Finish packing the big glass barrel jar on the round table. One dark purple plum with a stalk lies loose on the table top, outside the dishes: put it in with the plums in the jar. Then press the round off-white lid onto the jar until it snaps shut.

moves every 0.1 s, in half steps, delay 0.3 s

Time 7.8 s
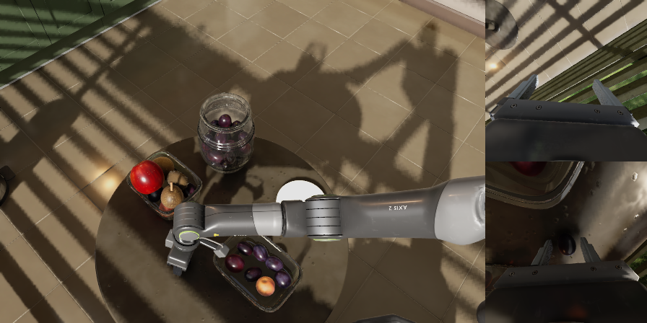C557 R466735328482598493473488404056e550680334 L491714173500600500516500401110e563676177

R502498499500500500497
hold
R503496498500500500497
R503496498
R504498500500500500497
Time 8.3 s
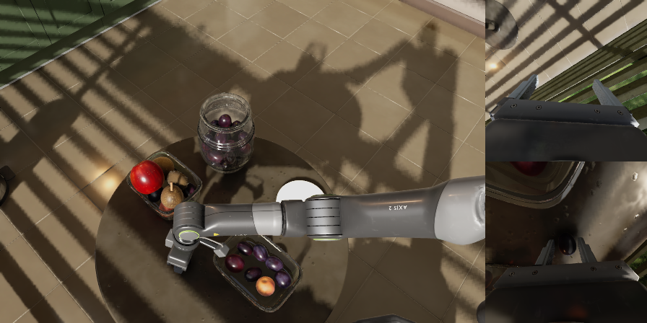C557 R466735328482598493473488404046e549679334 L491714173500600500516500401110e562676177

hold
R502498499500500500497
hold
R502496499501500502497
hold
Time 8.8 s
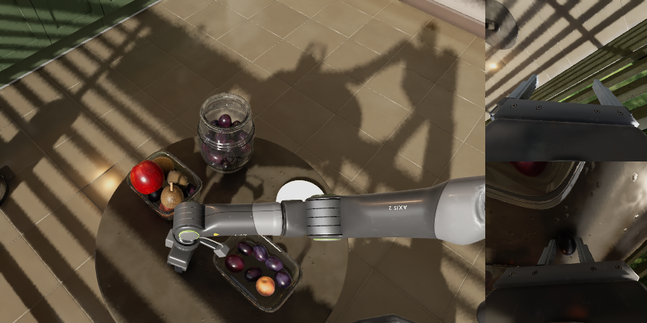C557 R466735328483598492473488404040e550680334 L491714173500600500516500401110e562676177

hold
R502498499500500500497
hold
hold
hold
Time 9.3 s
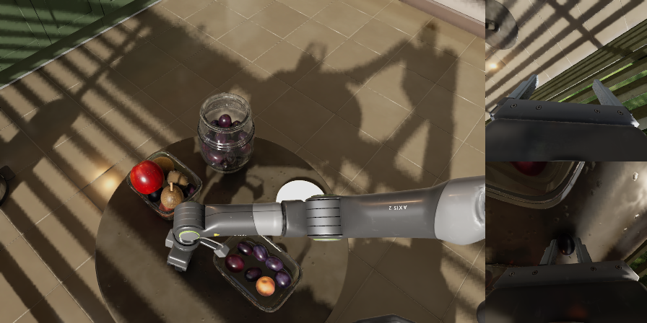C557 R466735328482598493473488404034e550680334 L491714173500600500516500401110e562676177

R503478498
R504458500
R504440507
R507430515501500497500
R511420533499498494500
R516418553499494491500
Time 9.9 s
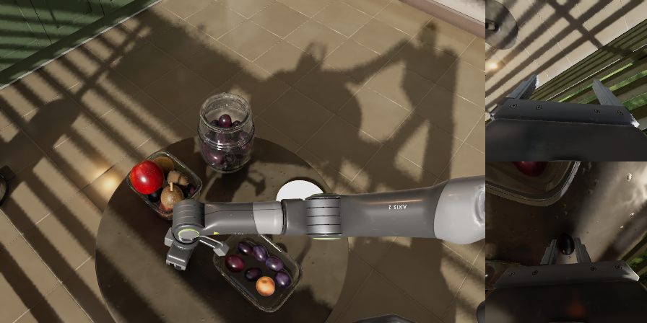C557 R466731328482598493473488404033e550679335 L491714173500600500516500401110e562676177

R520420567499492491500
R523424573499494491500
R523426577501496490500
R524428579501498490500
R524430579499502491500
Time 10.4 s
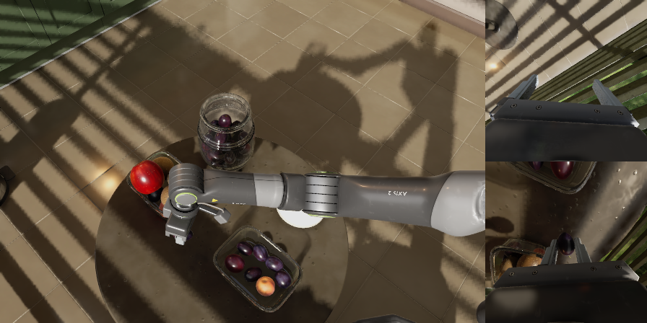C557 R469711339488599492476489404033e548671346 L491714173500600500516500401110e563676177

R525434580500506493500
R525436583501512495500
R525436583500520496500
R526436585501526497500
R529438586502530496500
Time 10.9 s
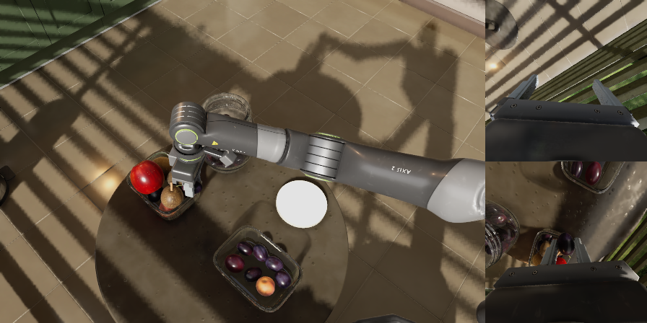C557 R474694359496600492476491403033e548658361 L491714173500600500516500401110e563676177

R531444586505534497500
R534450587505536497500
R537458585505536497500
R538466582505536497500
R537478576505532497500
